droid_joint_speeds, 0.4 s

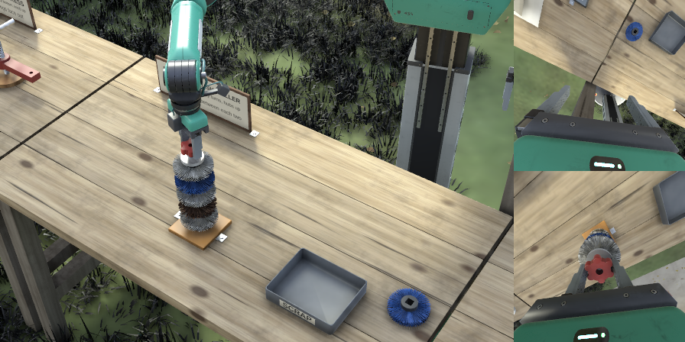R joints 51 64 -55 89 -106 89 -122, 582 -494 280, 0 0 -100, 62 79 0, 48. L joints 96 57 -84 122 99 -98 66, 475 249 486, 0 0 -100, 0 -100 0, 110. Torso joints 854. Camera 1862 150 1518, -69 -26 -68, -32 95 -3

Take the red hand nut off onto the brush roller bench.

[0.05, 0.01, -0.07, -0.01, 0.03, -0.01, -1.13, 0.66, 0.00, 0.00, 0.00, 0.00, 0.00, 0.00, 0.00, 0.00, 0.000]
